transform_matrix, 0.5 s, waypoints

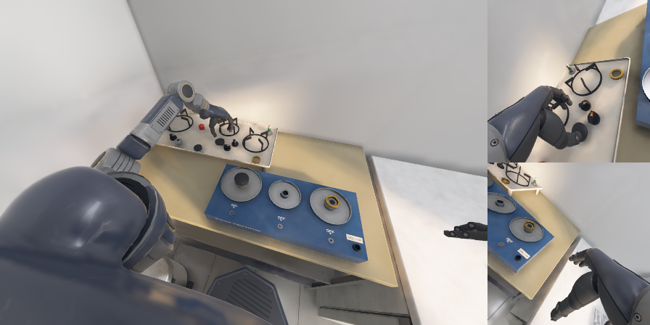R 368 -349 225, 0 0 -100, 94 34 0, 96, tips 15 -12 123, 21 106 124, 4 106 125, -13 107 122, -28 104 102. L 555 387 147, 2 -1 -100, -87 50 -2, 56, tips 15 -11 124, 24 -82 125, 6 -82 126, -10 -40 66, -22 -39 60. Base. Head 28 50. Camera 101 36 610, 57 30 -77, 47 -88 0
right matrix: -0.343 0.939 0.000 0.368 0.939 0.343 -0.004 -0.349 -0.004 -0.002 -1.000 0.225; gripper: 0.096; thumb: 0.015 -0.012 0.123; index: 0.021 0.106 0.124; middle: 0.004 0.106 0.125; ring: -0.013 0.107 0.122; little: -0.028 0.104 0.102
left matrix: -0.499 -0.866 0.020 0.555 -0.867 0.499 -0.013 0.387 0.001 -0.023 -1.000 0.147; gripper: 0.056; thumb: 0.015 -0.011 0.124; index: 0.024 -0.082 0.125; middle: 0.006 -0.082 0.126; ring: -0.010 -0.040 0.066; little: -0.022 -0.039 0.060
base: 0.000 0.000 0.000
head: 0.490 0.873

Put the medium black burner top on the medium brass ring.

right matrix: -0.343 0.939 0.000 0.368 0.939 0.343 -0.005 -0.349 -0.004 -0.002 -1.000 0.225
left matrix: -0.464 -0.885 0.022 0.560 -0.886 0.464 -0.011 0.414 0.000 -0.025 -1.000 0.117; middle: 0.006 -0.082 0.125; little: -0.021 -0.039 0.060
head: 0.487 0.873
